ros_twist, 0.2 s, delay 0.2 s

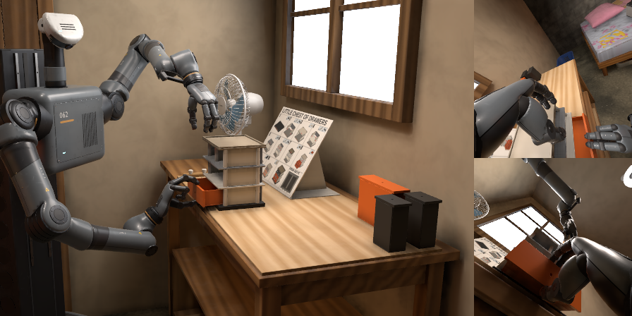R 430 180 803, 77 64 3, -3 0 100, 48, tips 17 12 123, 26 76 124, 6 76 125, -14 43 56. L 460 171 1018, 0 0 -100, -91 42 0, 50, tips 17 -13 123, 27 -80 124, 6 -80 124, -13 -40 67. Base. Camera 1148 -1268 1262, -36 91 -21, 93 37 1

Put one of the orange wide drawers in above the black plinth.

right_twist: {linear: {x: 0.000, y: 0.000, z: 0.000}, angular: {x: 0.00, y: 0.00, z: 0.00}}
right_gripper: {position: 0.033}
right_thumb: {thumb_x: 0.000, thumb_y: -0.023, thumb_z: 0.003}
right_index: {index_x: 0.002, index_y: 0.012, index_z: -0.003}
right_middle: {middle_x: 0.000, middle_y: 0.011, middle_z: 0.006}
right_ring: {ring_x: 0.000, ring_y: 0.000, ring_z: 0.000}
left_twist: {linear: {x: 0.000, y: 0.000, z: 0.000}, angular: {x: 0.00, y: 0.00, z: 0.00}}
left_gripper: {position: 0.051}
left_thumb: {thumb_x: 0.000, thumb_y: 0.000, thumb_z: 0.000}
left_index: {index_x: 0.000, index_y: 0.000, index_z: 0.000}
left_middle: {middle_x: 0.000, middle_y: 0.000, middle_z: 0.000}
left_ring: {ring_x: 0.000, ring_y: 0.000, ring_z: 0.000}
cmd_vel: {linear: {x: 0.000, y: 0.000}, angular: {z: 0.00}}
